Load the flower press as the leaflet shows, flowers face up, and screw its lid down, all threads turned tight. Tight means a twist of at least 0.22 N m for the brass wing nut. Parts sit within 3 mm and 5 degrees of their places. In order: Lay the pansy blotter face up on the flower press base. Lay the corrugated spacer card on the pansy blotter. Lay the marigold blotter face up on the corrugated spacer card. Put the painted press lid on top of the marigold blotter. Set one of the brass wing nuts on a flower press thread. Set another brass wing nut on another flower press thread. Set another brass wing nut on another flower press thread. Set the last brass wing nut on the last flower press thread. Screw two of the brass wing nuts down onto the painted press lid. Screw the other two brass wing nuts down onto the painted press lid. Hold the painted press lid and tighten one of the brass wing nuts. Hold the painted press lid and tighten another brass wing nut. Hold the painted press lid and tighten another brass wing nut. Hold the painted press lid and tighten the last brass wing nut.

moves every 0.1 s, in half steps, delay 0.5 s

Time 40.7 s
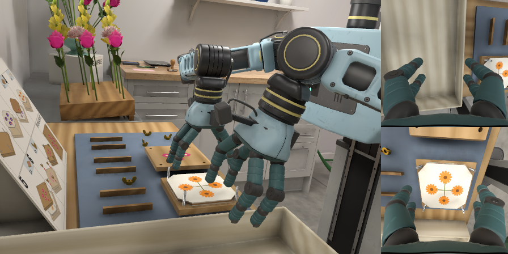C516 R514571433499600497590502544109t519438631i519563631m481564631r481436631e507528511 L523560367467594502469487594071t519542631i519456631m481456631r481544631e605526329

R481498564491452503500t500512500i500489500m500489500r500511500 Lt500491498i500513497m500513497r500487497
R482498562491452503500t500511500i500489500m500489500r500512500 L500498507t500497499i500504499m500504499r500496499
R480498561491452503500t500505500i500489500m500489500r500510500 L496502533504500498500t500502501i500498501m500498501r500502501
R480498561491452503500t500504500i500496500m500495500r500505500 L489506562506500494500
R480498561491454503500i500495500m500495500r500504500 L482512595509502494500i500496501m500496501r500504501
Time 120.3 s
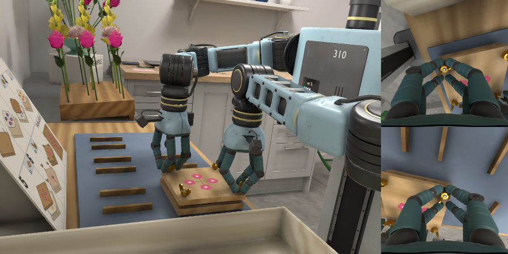C516 R496579438500600501445499584003t519491631i519510631m481510631r481490631e507526513 L534579420500600500400500491002t519509631i519491631m481491631r481509631e565529350

R503500499500592500500r500499500 L502500501500594500500m500499501
R502500501500630500500 L501498503500630500500
R502500501500644500500 L502498501500644500500
R502500501500648500500 L502498501502648501500
R503500499500650500500 L502500501502650501500m500499500
R503500499500652500500 L502500501501650503500
R503500499500652500500 L502500501499652502500
R503498499502652501500 L503500499500652500500
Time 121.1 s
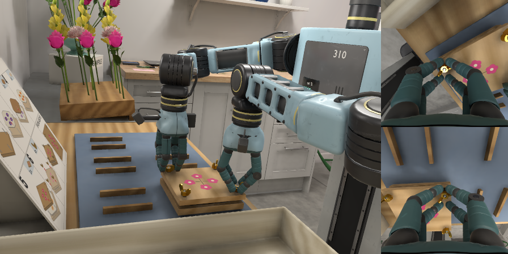C516 R496579438500600500480500598003t519491631i519510631m481510631r481490631e507527513 L534579420500600500404500529002t519509631i519491631m481491631r481509631e564528350

R503500499502652501500 L501500498500652500500e497476498
R503500499500652500500 L500498500500652500500
R503500499500650500500r500501500 L500498500500652500500
R503498499500650500500 L500498500500652500500
R502496501500646500500i500502501 L502496501500646500500
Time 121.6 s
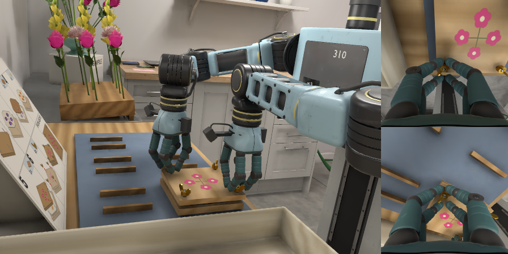C516 R496579438500600500581500559002t519491631i519509631m481510631r481490631e508531513 L534579420500600500486500599002t519509631i519491631m481491631r481509631e563524349

R502482501500622500500 L502484501500620500500m500499501
R502470501500582500500 L502470501500582500500
R502470501500508500500i500502501 L502470501500508500500
R502482501500436500500 L502480501500436500500
R502492501500386500500i500500499 L502492501500384500500
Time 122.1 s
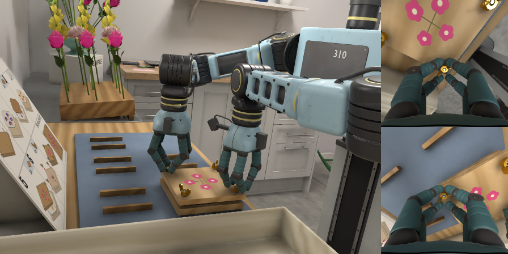C516 R496579438500600500592500460002t519491631i519509631m481510631r481490631e509534513 L534579420500600500579500561002t519509631i519491631m481491631r481509631e563521349

R502498501500362500500 L502498501500362500500m500501500
R502498501500352500500 L502500501500354500500
R502498501500350500500 L503500499500350500500
R503498499500350500500 L503500499500348500500
R503498499499350502500 L502498501500348500500
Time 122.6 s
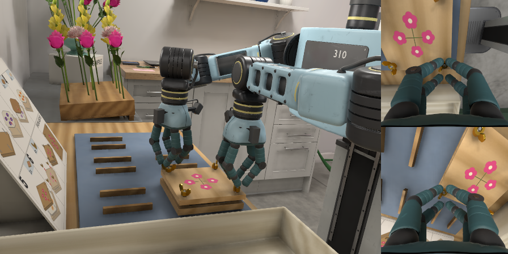C516 R496575438500600500581500442004t519491631i519511632m481510631r481491631e508533512 L534575420500600500590500544002t519509631i519491631m481490632r481509631e563519349

R502500501499348502500 L502498501500348500500
R502498501499348502500 L502500501500350500500
R502500501500348500500 L503500499499350502500
R502498501500350500500 L502500501499350502500
R502498501500350500500 L502498501500348500500e500508504
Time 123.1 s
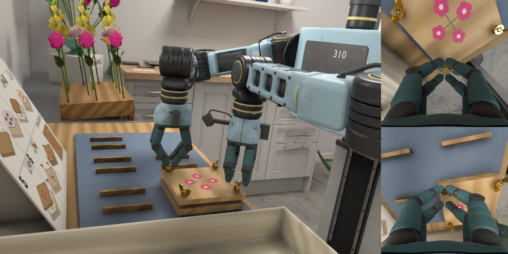C516 R496575438501600500593499538003t519491631i519510631m481510631r481491631e508529513 L534575420500600500510500599002t519509631i519491631m481491632r481509631e563521349

R502498501500350500500 L502500501500348500500
R502500501500348500500 L503500499500348500500
R502502501500354500500 L503502499500354500500
R502516501500378500500 L502516501500378500500
R502528501500418500500 L502530501500418500500
